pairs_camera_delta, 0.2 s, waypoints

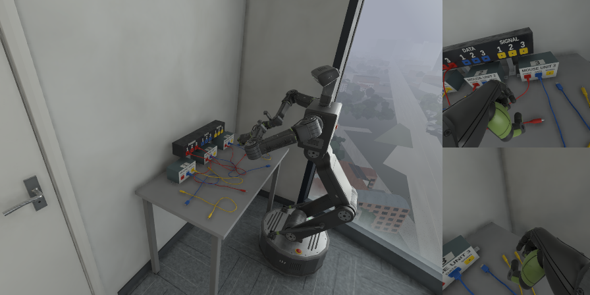R 289 -135 1840, -67 60 44, 18 -44 88, 11, tips 17 29 106, 18 65 108, 7 44 74, -10 40 66, -22 39 60. L 173 -22 1685, 5 63 77, 97 16 -20, 12, tips 17 -28 107, 18 -66 108, 6 -44 74, -10 -41 66, -21 -39 59. Base. Camera 1609, 5 -89 -46

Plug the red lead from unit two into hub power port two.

R: position x=+0 y=+0 z=+0 rotation rx=+0.0 ry=+0.2 rz=+0.1 grip=-1 thumb thumb_x=+0 thumb_y=+0 thumb_z=+0 index index_x=+0 index_y=+0 index_z=+0 middle middle_x=+0 middle_y=+0 middle_z=+0 ring ring_x=+0 ring_y=+0 ring_z=+0 little little_x=+1 little_y=+0 little_z=-2 | L: position x=+18 y=+7 z=+17 rotation rx=+0.0 ry=+7.6 rz=+3.8 grip=+1 thumb thumb_x=+0 thumb_y=+0 thumb_z=+0 index index_x=+0 index_y=+0 index_z=+0 middle middle_x=+0 middle_y=+0 middle_z=+0 ring ring_x=+0 ring_y=+0 ring_z=+0 little little_x=+0 little_y=+0 little_z=-1 | base forward=+0 left=+0 turn_left=+0.0
